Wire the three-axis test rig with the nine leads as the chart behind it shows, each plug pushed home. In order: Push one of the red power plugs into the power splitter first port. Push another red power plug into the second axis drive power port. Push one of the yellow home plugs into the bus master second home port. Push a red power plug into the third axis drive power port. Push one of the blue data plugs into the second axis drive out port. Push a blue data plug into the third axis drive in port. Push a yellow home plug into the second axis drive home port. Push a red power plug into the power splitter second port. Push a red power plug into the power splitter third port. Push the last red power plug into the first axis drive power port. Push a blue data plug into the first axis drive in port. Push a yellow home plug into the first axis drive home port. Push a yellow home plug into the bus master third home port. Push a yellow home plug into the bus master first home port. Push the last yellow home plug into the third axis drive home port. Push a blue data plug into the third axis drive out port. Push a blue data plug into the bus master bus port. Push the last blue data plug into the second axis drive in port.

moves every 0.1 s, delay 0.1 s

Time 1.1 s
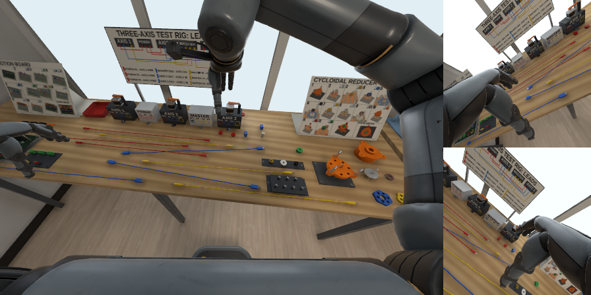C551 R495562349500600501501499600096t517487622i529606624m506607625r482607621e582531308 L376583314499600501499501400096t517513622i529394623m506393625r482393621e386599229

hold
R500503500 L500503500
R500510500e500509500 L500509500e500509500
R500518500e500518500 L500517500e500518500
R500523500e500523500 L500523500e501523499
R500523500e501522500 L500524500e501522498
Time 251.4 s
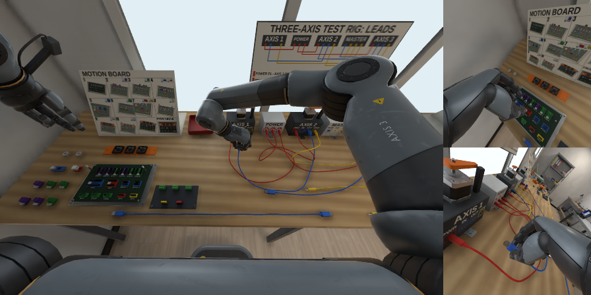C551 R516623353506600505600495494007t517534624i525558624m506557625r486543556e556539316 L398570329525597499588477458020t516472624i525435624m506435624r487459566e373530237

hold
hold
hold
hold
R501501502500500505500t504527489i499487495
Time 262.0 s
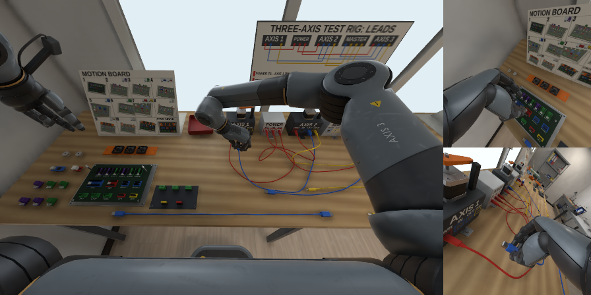C551 R515622352505600503599495491010t516533624i525559624m506559625r486543556e557540316 L398570329525597499588477458020t516472624i525435624m506435624r487459566e373530237

hold
hold
R501504513
R502507527501499500500
R502510535
R501510538t503523492i499489496m500488494
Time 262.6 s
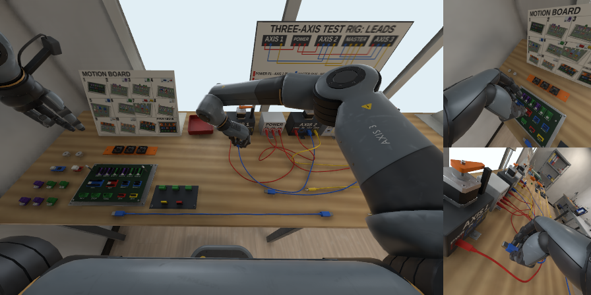C551 R516625362505600503600495492010t516533624i525559624m506559625r486543556e553543317 L398570329525597499588477458020t516472624i525435624m506435624r487459566e373530237

R501508536t503525490i499487495m500486493
R500504530t504528488i499486494m500485492
R500501521
R500500514t504528489
R500501509t503525490i499487495m500488494
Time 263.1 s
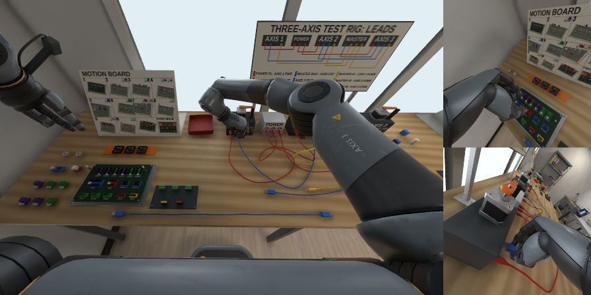C551 R516627376505600503600495492008t516534623i525559624m506557624r486543556e544549317 L398570329525597499588477458020t516472624i525435624m506435624r487459566e373530237

R501501506t503520493i499490497m500491496
R500502505
R500503506t503523492i499488496m500489495
R501502508t504526490i499486495m500487494
R500501508t505528488i499485494m500485492
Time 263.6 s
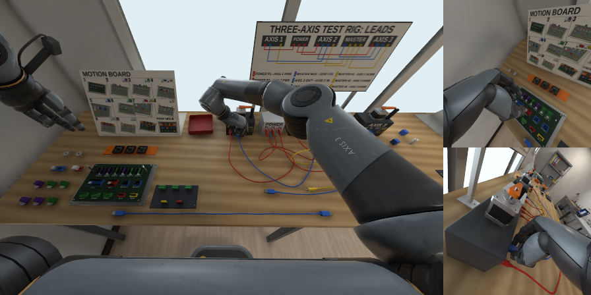C551 R516628378506600503600495492008t515535623i525560625m506559625r486543556e542551317 L398570329525597499588477458020t516472624i525435624m506435624r487459566e373530238

Ri499484494
Rt506527489m500483492
R498500506 L499501502
hold
hold
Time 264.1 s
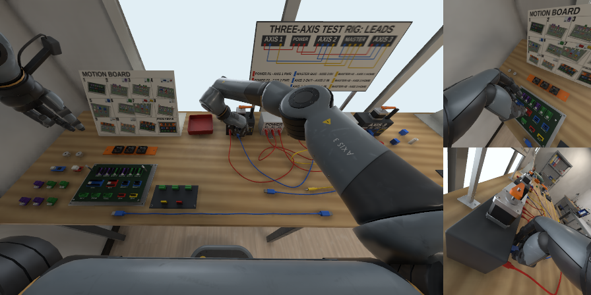C551 R516628378506600503599495492008t513536623i525560625m506560626r486543556e541552317 L398569329525597499588477458020t516472624i525435624m506435624r487459566e373531238

hold
R498497500
R499496495
R500497496
Rt505525490i499485495m500485493
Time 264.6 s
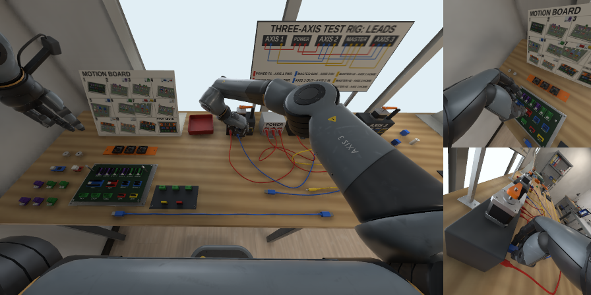C551 R516628376505600504600495492008t515535623i525560625m506559626r486543556e544549316 L398570328525597499588477458020t516472624i525435624m506435624r487459566e373530237

R501499500t504520493i499488496m500487494
R501500503 L501500500
R501502504 L501500501
R501503505t505522492i499487496
R501503507t505525490i499486495m500485493
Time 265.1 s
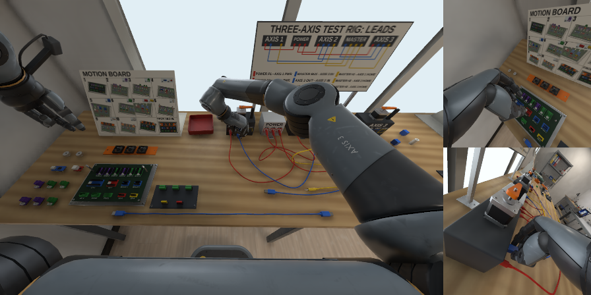C551 R516628377505600503600495492008t514534623i525559625m506559626r486543556e543550317 L398570329525597499588477458020t516472624i525435624m506435624r487459566e373530238

R500501508t506528489i499485494m500483492 L500500501
Rt507529488i499484494m500482491
L499501502
R499500507
hold
